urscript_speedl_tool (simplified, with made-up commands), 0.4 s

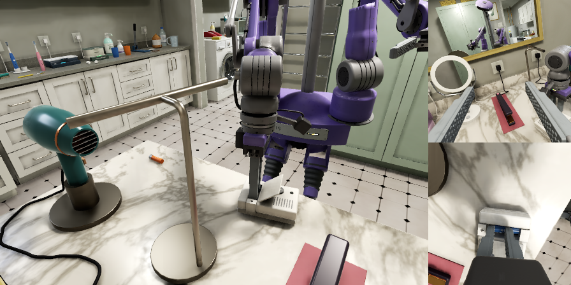R 74 343 419, -2 99 -10, 34 10 93, 16. L 343 71 419, -76 7 -65, -64 14 76, 80. Camera 1205, -2 47 88, 100 4 0

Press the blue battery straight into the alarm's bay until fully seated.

right: speedl(in_tool([-0.001, 0.003, 0.024, 0.00, 0.00, 0.00]), a=5)
right: rq_move(205)
left: speedl(in_tool([0.000, 0.000, 0.000, 0.00, 0.00, 0.00]), a=5)
left: rq_move(0)
